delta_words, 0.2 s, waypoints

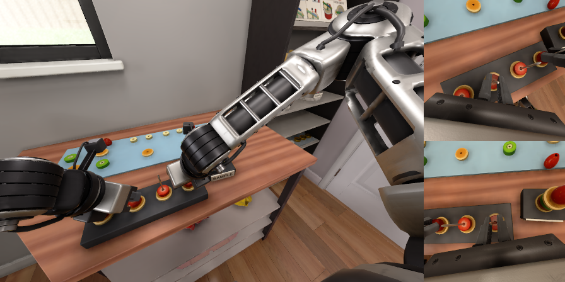R -68 321 264, -28 86 44, 84 -1 54, 13. L -201 320 204, 10 86 50, 98 0 -19, 13. Base. Camera 388, 0 59 81, 100 0 0

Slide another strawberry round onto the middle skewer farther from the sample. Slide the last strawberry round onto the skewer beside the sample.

R down 2 L down 3 B500500500
